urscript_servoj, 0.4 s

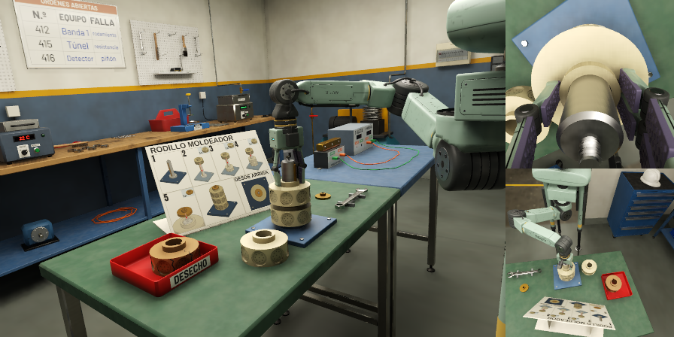R joints 48 108 -78 108 -69 95 81, 673 75 955, 0 0 -100, -31 -95 0, 57. Torso joints 619. Base. Camera -29 759 1213, 77 -60 -22, -63 -77 -8
servoj([0.8326, 1.8880, -1.3658, 1.8791, -1.2026, 1.6596, 1.4091])
rq_move(134)
set_torso([0.619])
set_base([0.000, 0.000, 0.0000])

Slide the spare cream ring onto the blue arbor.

servoj([0.8318, 1.8873, -1.3673, 1.8784, -1.2037, 1.6589, 1.4087])
rq_move(102)
set_base([0.000, 0.000, 0.0002])
